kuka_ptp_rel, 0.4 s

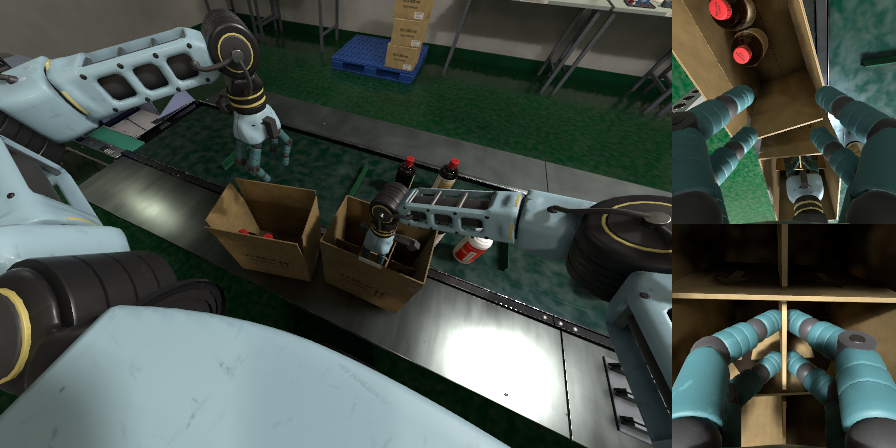R joints 91 -1 -119 80 -82 63 78, 416 51 912, -3 -1 -100, -100 0 3, 0, tips 19 -7 131, 19 6 131, -19 6 131, -19 -7 130. L joints 124 76 -113 116 -79 96 31, 408 331 1142, 0 0 -100, 99 -14 0, 44, tips 19 30 131, 19 -30 131, -19 -30 131, -19 30 131. Torso joints 797. Base. Head 25 56. Camera 119 32 1485, 51 23 -83, 42 -91 0

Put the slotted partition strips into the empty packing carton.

R: PTP_REL {A1 -1.49, A2 -0.66, A3 -0.78, A4 -1.38, A5 -0.72, A6 -0.91, A7 -0.19}
L: GRIP(43.4)
